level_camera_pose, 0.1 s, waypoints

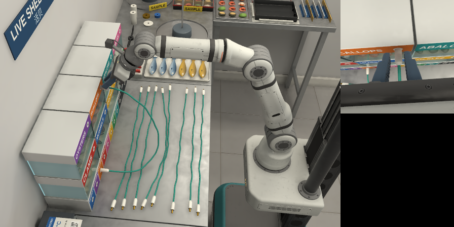R -220 833 928, -65 76 6, 8 -1 100, 24. Base. Camera 1181, 1 73 68, 100 -1 0
R445708482435576506508499600024 B500500500

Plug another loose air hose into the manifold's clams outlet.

R450706477435576499497499600024
